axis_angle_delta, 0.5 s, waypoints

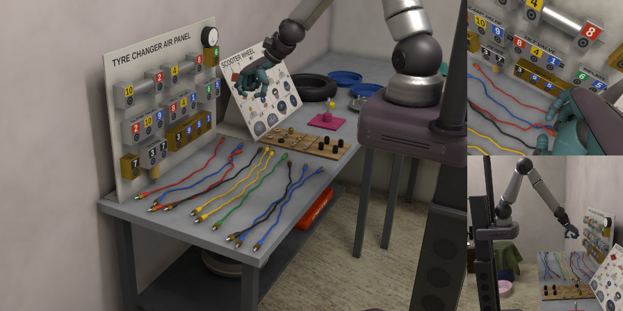R 535 -44 1049, -9 24 -97, 100 1 -9, 11, tips 18 29 106, 18 66 108, 6 43 75, -10 40 66, -21 39 60. Base. Camera -173 1310 1616, 44 -78 -45, -87 -50 1

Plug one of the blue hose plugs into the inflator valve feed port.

position: 6.1 16.7 -11.3; rotation: 0.96 -0.24 0.17 7.4; gripper: 1.1; thumb: 0.0 0.0 0.0; index: 0.0 0.0 0.0; middle: 0.0 0.0 0.0; ring: 0.0 0.0 0.0; little: 0.1 0.0 -0.1
base: 0.0 0.0 0.0
